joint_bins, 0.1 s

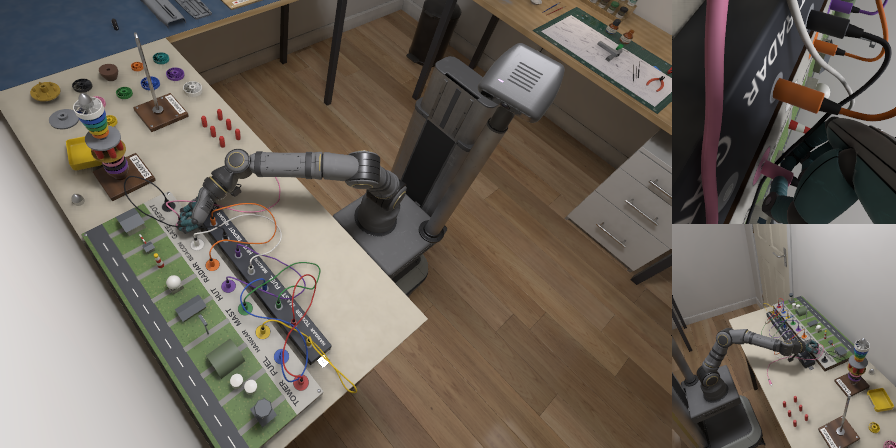R joints -10 32 -54 80 93 48 -149, 643 -210 45, 69 -51 -52, 61 79 5, 0, tips 15 31 89, 15 49 91, 5 38 54. Torso joints 232. Base. Camera 805 410 987, -43 -33 -84, -75 65 13

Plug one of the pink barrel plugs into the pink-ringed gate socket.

128 129 129 128 129 127 128 0 128 128 128 128 128 128 128 128 127 128 128 128 128
